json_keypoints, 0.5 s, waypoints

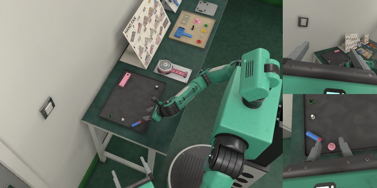R 510 -35 69, 66 1 -75, 1 -100 0, 47. L 417 419 475, 73 -68 -7, -67 -73 13, 110. Base. Camera 251 718 1526, 20 -50 -84, -92 -38 1
{"right": {"points": [430.6, -35.5, 159.2, 509.5, -0.9, 69.1, 510.3, -68.3, 69.1]}, "left": {"points": [330.2, 501.0, 483.3, 373.4, 371.5, 483.1, 461.0, 466.1, 466.6]}, "base": [0.0, 0.0, 0.000]}

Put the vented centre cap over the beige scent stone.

{"right": {"points": [432.7, -34.5, 112.6, 510.8, -0.2, 21.8, 511.8, -67.5, 22.1]}, "left": {"points": [330.2, 500.6, 483.5, 373.4, 371.2, 483.1, 461.1, 465.7, 466.9]}, "base": [0.1, 0.0, 0.001]}
